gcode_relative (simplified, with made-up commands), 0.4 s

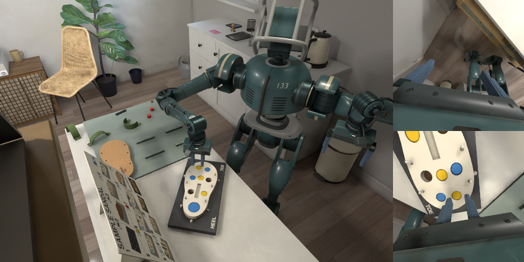R 413 -154 73, 1 0 -100, 39 -92 0, 29. L 258 343 252, 0 0 -100, 0 -100 0, 110. Base. Camera 1044 278 876, -64 -44 -63, -55 83 -2

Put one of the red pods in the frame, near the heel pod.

T1 G91 G1 X-27.9 Y-65.7 Z18.7 A0.0 B0.0 C0.0 S36.1
